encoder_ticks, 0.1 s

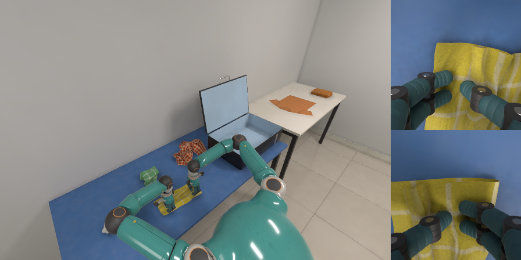R joints 120 54 -93 107 -89 73 77, 496 -85 18, 7 -1 -100, -100 -4 -7, 7, tips 0 -13 146, 12 11 146, -12 11 146. L joints 120 56 -94 107 -88 71 78, 502 99 19, 7 -1 -100, 100 3 7, 7, tips 0 13 146, 12 -11 146, -12 -12 147. Torso joints 367. Base. Camera -111 397 1011, 63 -53 -56, -65 -76 -1
3411,2661,990,3262,1033,2877,2919,7,0,-13,146,12,11,146,-12,11,146,3413,2690,978,3263,1041,2857,2932,7,0,13,146,12,-11,146,-12,-12,147,367,0,0,2048

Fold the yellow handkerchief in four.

3409,2657,990,3250,1035,2877,2910,17,0,-16,146,12,18,146,-12,18,147,3410,2687,978,3252,1040,2856,2924,15,0,16,146,12,-16,146,-12,-15,147,367,0,0,2048
